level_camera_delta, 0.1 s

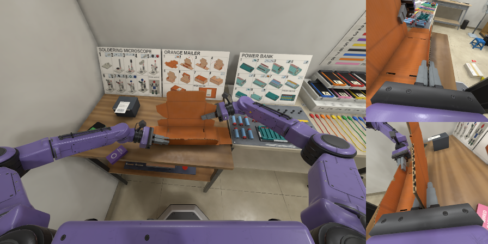R 112 530 459, -93 36 -3, 0 8 100, 6. L -83 567 327, 93 37 2, 0 5 -100, 6. Base. Head 0 52. Camera 1436, 0 78 62, 100 0 0

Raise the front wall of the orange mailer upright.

R510504507490500499526 L500504502495500501494 B500500500 E500500
